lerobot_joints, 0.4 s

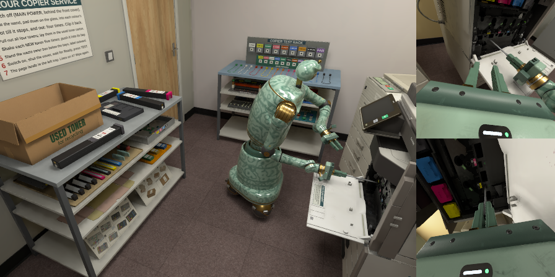R joints 5 -4 -4 103 17 6 -114, 580 -200 601, 100 1 -2, -2 0 -100, 4. L joints 80 35 -103 124 -5 -66 -75, 529 -9 675, 73 -59 -35, -63 -78 0, 28. Torso joints 94. Base. Camera 330 -1739 1629, -36 79 -50, 91 41 0
{"right_j1.pos": 4.6, "right_j2.pos": -4.0, "right_j3.pos": -3.6, "right_j4.pos": 102.6, "right_j5.pos": 16.7, "right_j6.pos": 5.6, "right_j7.pos": -114.3, "right_grip.pos": 3, "left_j1.pos": 80.3, "left_j2.pos": 34.7, "left_j3.pos": -103.5, "left_j4.pos": 123.9, "left_j5.pos": -4.6, "left_j6.pos": -65.5, "left_j7.pos": -74.6, "left_grip.pos": 25, "t1.pos": 94.0, "forward.pos": 0.0, "left.pos": 0.0, "turn_left.pos": 0.0}

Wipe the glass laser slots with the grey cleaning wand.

{"right_j1.pos": -3.1, "right_j2.pos": -3.9, "right_j3.pos": -4.0, "right_j4.pos": 108.6, "right_j5.pos": 15.8, "right_j6.pos": 5.6, "right_j7.pos": -113.8, "right_grip.pos": 0, "left_j1.pos": 80.3, "left_j2.pos": 34.7, "left_j3.pos": -103.4, "left_j4.pos": 123.9, "left_j5.pos": -4.6, "left_j6.pos": -65.6, "left_j7.pos": -74.6, "left_grip.pos": 25, "t1.pos": 93.9, "forward.pos": 0.0, "left.pos": 0.0, "turn_left.pos": 0.0}
